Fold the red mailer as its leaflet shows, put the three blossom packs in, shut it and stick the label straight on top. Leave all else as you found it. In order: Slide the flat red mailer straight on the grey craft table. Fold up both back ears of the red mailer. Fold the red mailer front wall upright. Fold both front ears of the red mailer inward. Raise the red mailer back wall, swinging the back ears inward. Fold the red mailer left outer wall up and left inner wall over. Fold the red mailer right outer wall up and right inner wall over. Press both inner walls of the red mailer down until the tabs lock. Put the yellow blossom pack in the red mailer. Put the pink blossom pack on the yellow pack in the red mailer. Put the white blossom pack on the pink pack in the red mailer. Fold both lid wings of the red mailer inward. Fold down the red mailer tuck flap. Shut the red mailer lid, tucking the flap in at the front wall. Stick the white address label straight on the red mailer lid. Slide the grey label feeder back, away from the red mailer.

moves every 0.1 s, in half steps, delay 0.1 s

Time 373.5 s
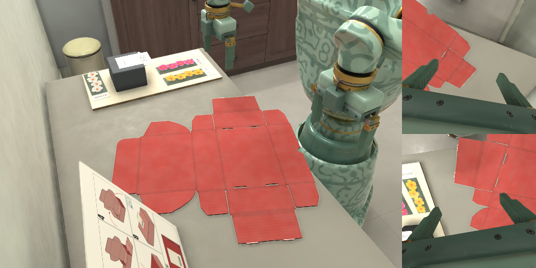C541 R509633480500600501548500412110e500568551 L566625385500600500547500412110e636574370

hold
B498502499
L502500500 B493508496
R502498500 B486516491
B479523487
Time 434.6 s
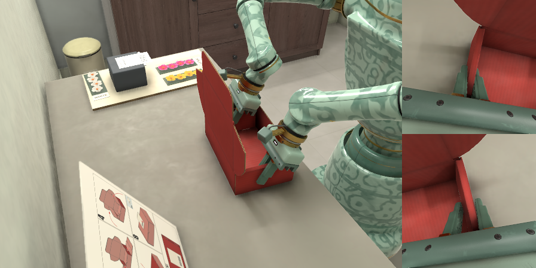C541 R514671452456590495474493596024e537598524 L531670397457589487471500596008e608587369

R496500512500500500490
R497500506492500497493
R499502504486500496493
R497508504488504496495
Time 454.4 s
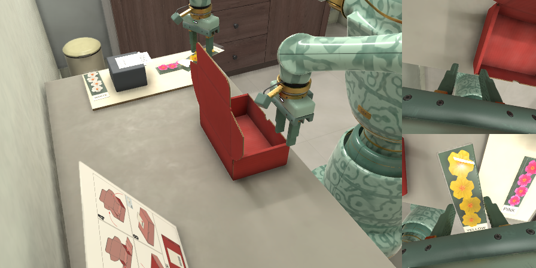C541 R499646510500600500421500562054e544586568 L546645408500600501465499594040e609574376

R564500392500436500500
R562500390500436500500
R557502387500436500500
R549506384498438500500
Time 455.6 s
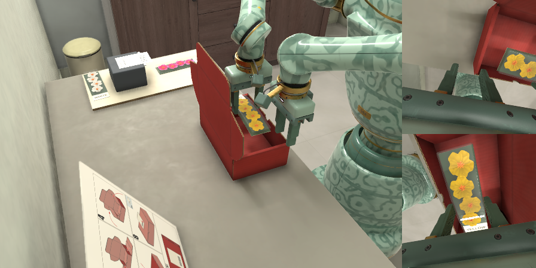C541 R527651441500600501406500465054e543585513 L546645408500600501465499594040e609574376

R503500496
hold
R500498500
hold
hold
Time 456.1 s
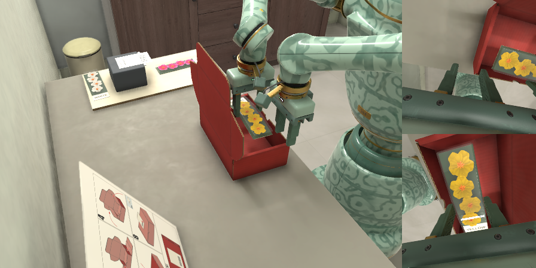C541 R527651440500600500406500466054e544586510 L546645408500600501465499594040e609574376

R502526502
R502554502
R502580502
R502590500
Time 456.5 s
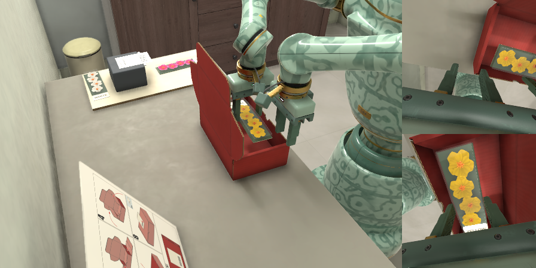C541 R528657440500600500406500466054e543589510 L546645408500600501465499594040e609574376

R502580500
R502558500500500500507
R502534500
R500520502500500500509
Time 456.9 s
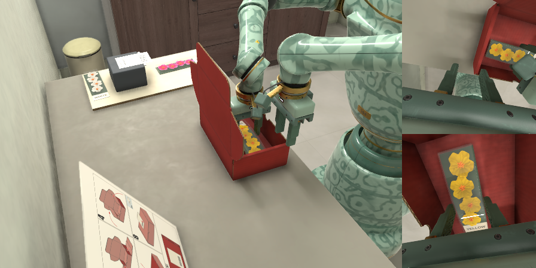C541 R528673440500600500406500466057e541599509 L546645408500600501465499594040e609574376

R500510500
R502502500500500500506
hold
R500488500
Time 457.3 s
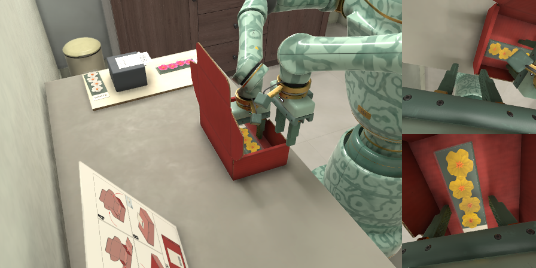C541 R528676440500600500406500466072e541601509 L546645408500600501465499594040e609574376

R500452500
R502410502
R501386508
R497388522
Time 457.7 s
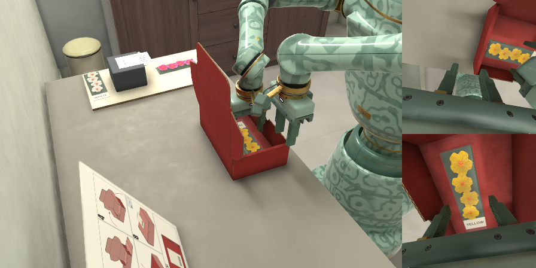C541 R528667440500600500406500466072e542595510 L546645408500600501465499594040e609574376

R483422560500500500500
R472456597500504500500
R465478618500522500500
R462488620500542500500
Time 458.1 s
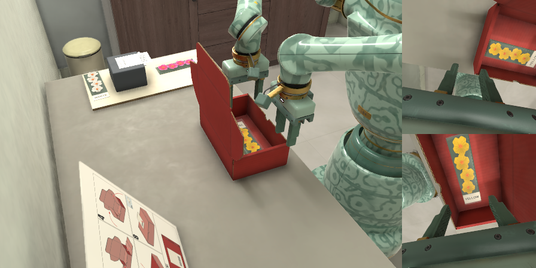C541 R524649452500600500406500467072e541584522 L546645408500600501465499594040e609574376

R462492620500552500500
R462494620500552498500
R459494619502552498500
R455496619502552498503
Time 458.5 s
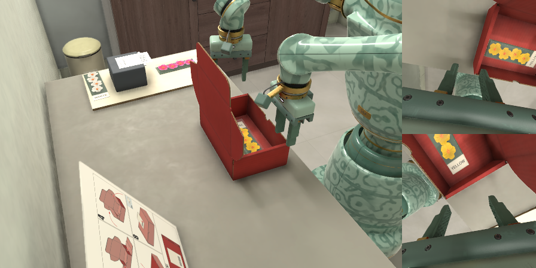C541 R516647477500600499400500500072e540582546 L546645408500600501465499594040e609574376

R449500616502552500500
R445502613500552500500
R443500613500552500500
R444500611502552498500
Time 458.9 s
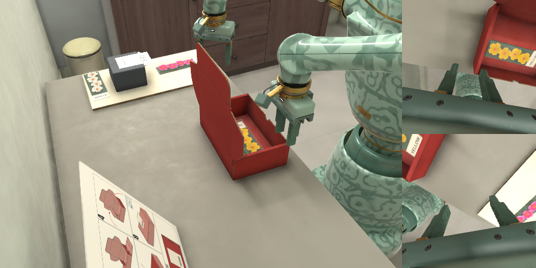C541 R505646502500600499407500537075e543584564 L546645408500600501465499594040e609574376

R442500611502552500500e516506541
R440502609502552500500e512506530
R432500605500552500500
R425502596500550500500
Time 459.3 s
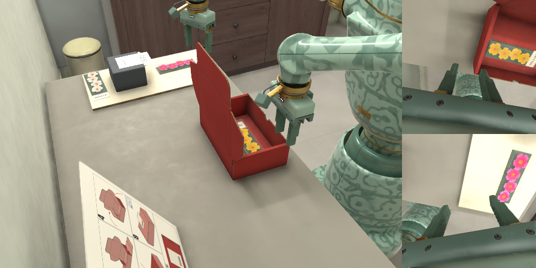C541 R493646525500600500428501570075e547586574 L546645408500600501465499594040e609574376

R427520586502548500500
R437538572502542500500
R461550543502526502500
R486552516
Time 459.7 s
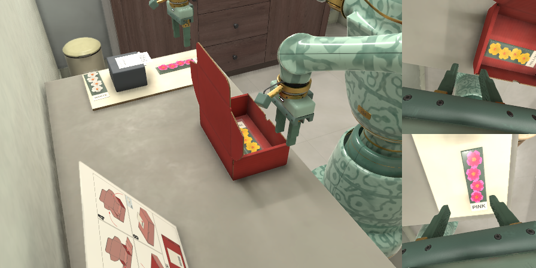C541 R478650544501600499457501590075e545591572 L546645408500600501465499594040e609574376

R498534502
hold
hold
R502498500
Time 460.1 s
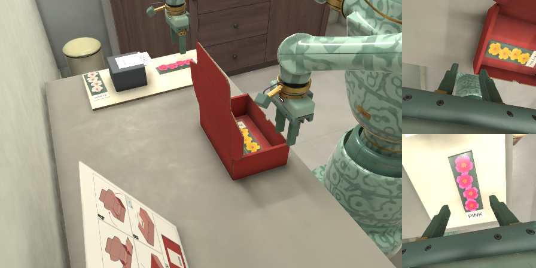C541 R476658546500600500460500592075e544595572 L546645408500600501465499594040e609574376

R502500500
R504510503
R504522503500498500500
R503534505
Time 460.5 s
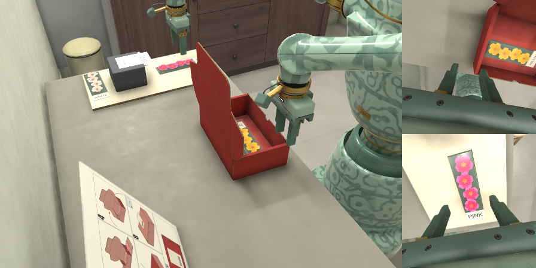C541 R477659546500600500460500592075e544595572 L546645408500600501465499594040e609574376

R503542505500498500500
R504546503
R502544502
R502538500
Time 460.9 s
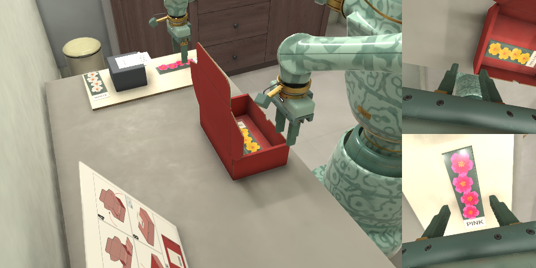C541 R477670547500600500459500591075e543600573 L546645408500600501465499594040e609574376

R500530500500500500482
R500520500
hold
R502502500
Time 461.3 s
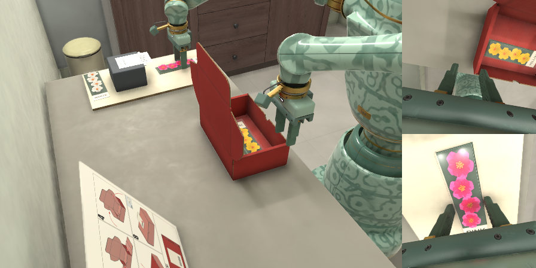C541 R477675547501600500459500591057e543602572 L546645408500600501465499594040e609574376

hold
hold
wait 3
R502498500500500500497
hold
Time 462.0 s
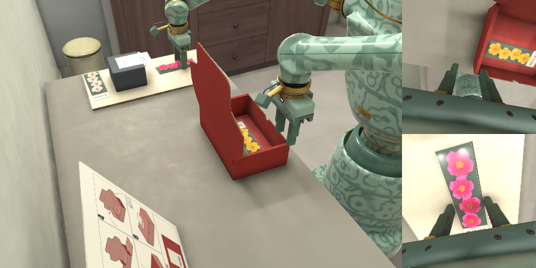C541 R477675547500600500459500591057e543603573 L546645408500600501465499594040e609574376

R500498500500500500497
hold
hold
R502498500500500500496
R502478500500500500509
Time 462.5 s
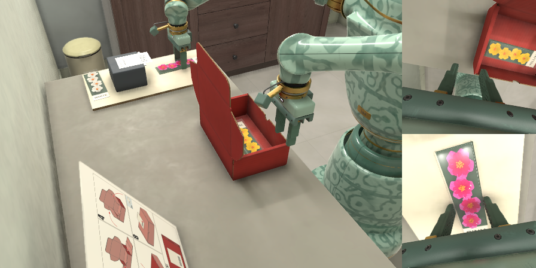C541 R477675547500600500459500591054e543603572 L546645408500600501465499594040e609574376

R502444500
R502410500500496500500
R505384497500490500500
R519392482500482500500
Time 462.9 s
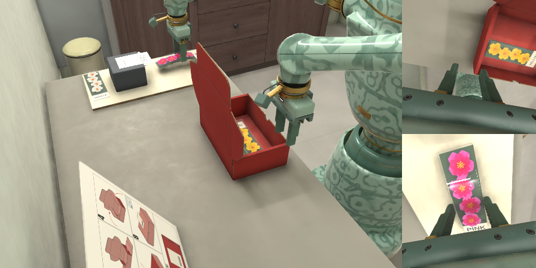C541 R477664547500600500458500591054e544598573 L546645408500600501465499594040e609574376

R538424459502468500500
R554458435500458500500e515464508 Le500500500
R567482415500452500500
R573494401500448500500
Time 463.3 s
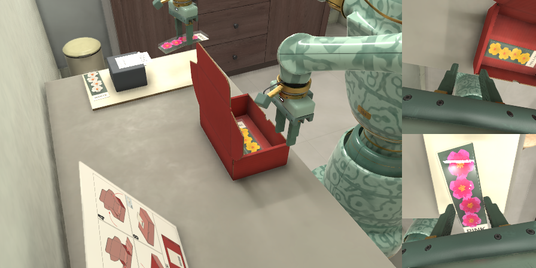C541 R484647539500600500440499580054e547588575 L546645408500600501465499594040e609574376

R570498395500448498500
R562500394500448498500
R558500393498448500500
R558500391498448500500
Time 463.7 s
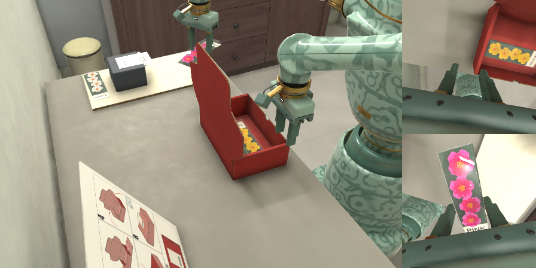C541 R498646517500600501414499552054e546585571 L546645408500600501465499594040e609574376

R558500391500450500500
R554500391500450500500
R552500390498450500500
R549504388498448500500
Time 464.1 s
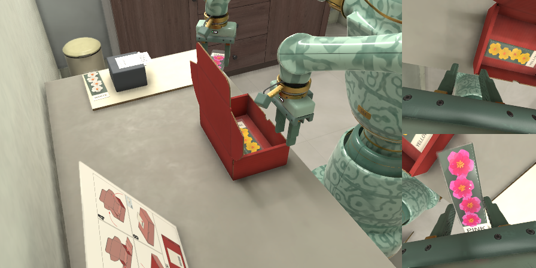C541 R511646491499600501401499511054e541582554 L546645408500600501465499594040e609574376

R543508387500448500500
R539508384500452500500
R539510384498458500500
R537510386498470500500
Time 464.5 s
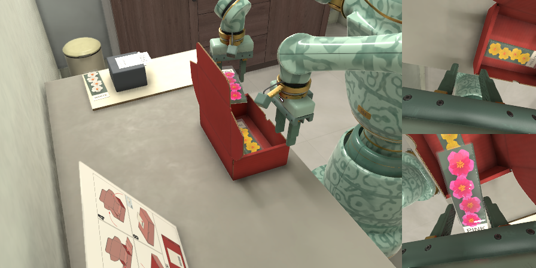C541 R519648469500600501402500479054e540582538 L546645408500600501465499594040e609574376

R534510390
R530508403
R525506425
R515504454
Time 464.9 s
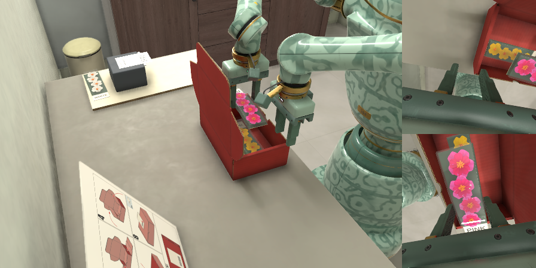C541 R527650444500600501406500466054e543586513 L546645408500600501465499594040e609574376

R507502481
R501500496
hold
R500498502500500500500
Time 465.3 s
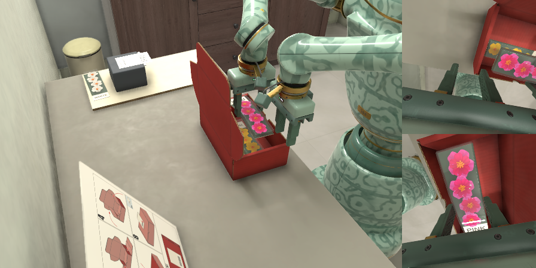C541 R528651440500600500406500466054e544586511 L546645408500600501465499594040e609574376

hold
R500510500
R500530500
R500552500
R500570500
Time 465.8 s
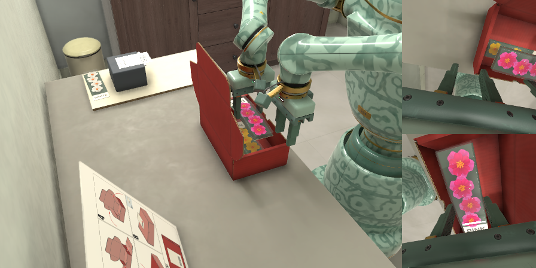C541 R528655440500600500406500466054e543590510 L546645408500600501465499594040e609574376

R502572500
R502560500
R500544502500500500510
R500528502500500500507
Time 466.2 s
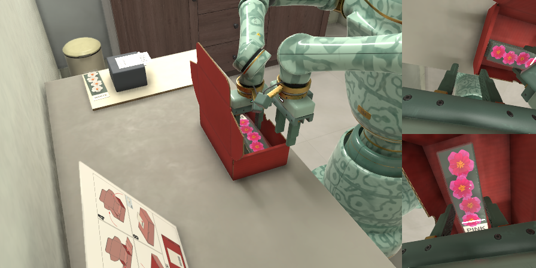C541 R528668440500600500406500466054e542596510 L546645408500600501465499594040e609574376

R502516500
R502506500500500500505
hold
hold
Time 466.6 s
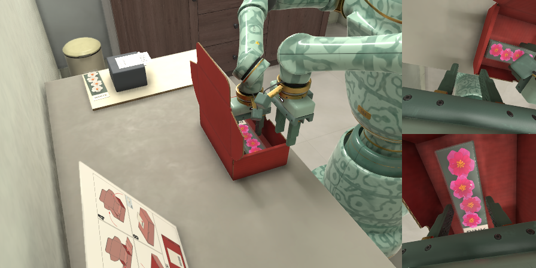C541 R528673440500600501406500466065e541599509 L546645408500600501465499594040e609574376

R500498500498500502505
hold
R502480500500500500500
R502452500
